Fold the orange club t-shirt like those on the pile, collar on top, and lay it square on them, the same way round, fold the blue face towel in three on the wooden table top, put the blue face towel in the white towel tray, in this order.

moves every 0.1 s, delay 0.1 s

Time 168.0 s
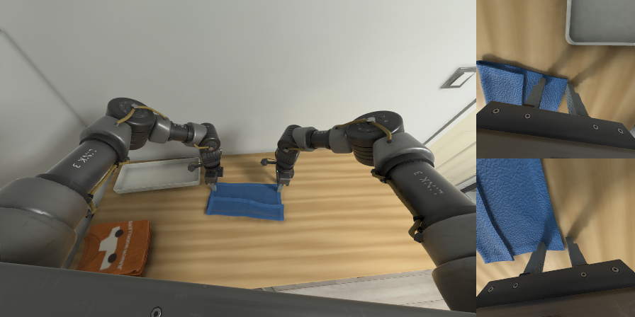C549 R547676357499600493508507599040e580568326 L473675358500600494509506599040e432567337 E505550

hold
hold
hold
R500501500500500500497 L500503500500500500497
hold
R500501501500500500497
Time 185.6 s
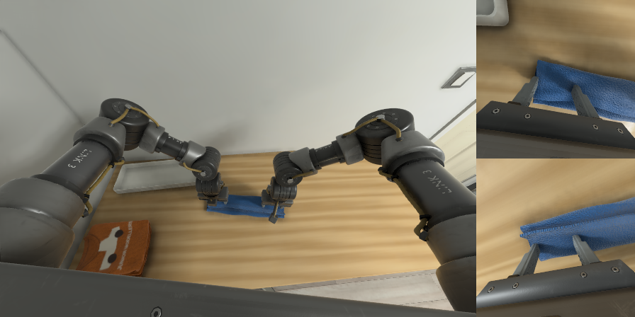C549 R536673331502599517400500509066e584567325 L477673337501598517600500492066e429568337 E505550

R500501500
hold
hold
R499501500500499500497 L501501500500501500497
L502501500
R498501500500500500500 L502501500
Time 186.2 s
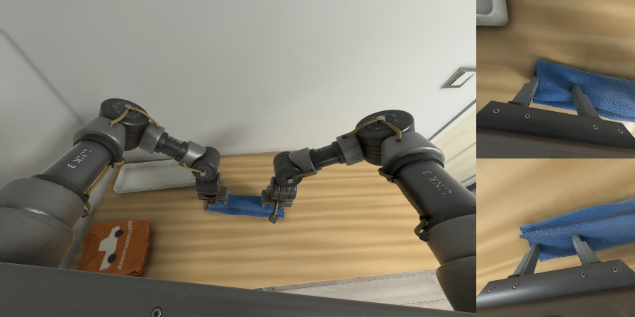C549 R536673331501598517400500508066e584567325 L477673337502598517600500492065e428568337 E505550

R498501500500500500497 L502500500500500500497
R497501500 L503500500
R498501501500500500497 L503501500500500500497
R497501501
R498501500500500500497 L502501499500500500497
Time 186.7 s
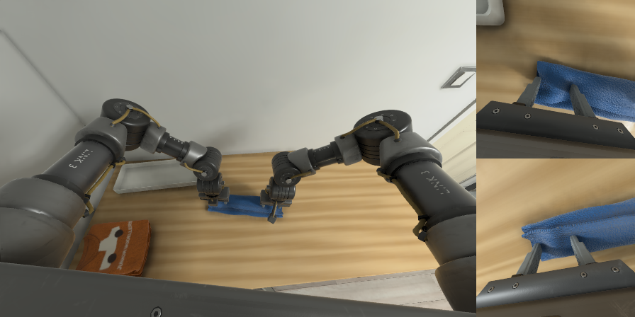C549 R535673332502598517400500508057e583567325 L478673337502598517600500492057e429568337 E505550

R497501500 L503500499
R498501500500500500497 L503500500500500500497
R497500500
R497500500500500500497 L502501500500500500497
L502501500
